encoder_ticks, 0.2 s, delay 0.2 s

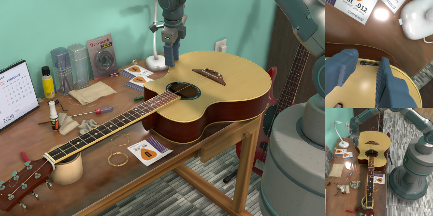R joints 3 51 80 -12 44 157, 700 -67 101, 8 -14 -99, 47 -87 16, 33. Torso joints 27. Camera -293 861 786, 62 -55 -56, -66 -76 1
2080,2629,2964,1917,2545,3833,33,27

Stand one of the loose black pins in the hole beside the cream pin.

2077,2614,2961,1941,2571,3583,15,27
